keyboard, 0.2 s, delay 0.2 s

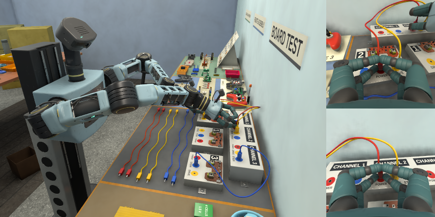R 291 445 815, 88 41 -25, -29 2 -96, 0, tips 19 -4 109, 19 8 109, -19 11 130, -19 -12 130. L 196 476 1003, 84 41 -37, -40 -1 -92, 0, tips 19 4 109, 19 -8 109, -19 -12 130, -19 12 130. Base. Camera 539, -1 43 90, 100 1 0

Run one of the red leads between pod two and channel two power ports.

L> middle 0 3 1 ring 0 -2 1
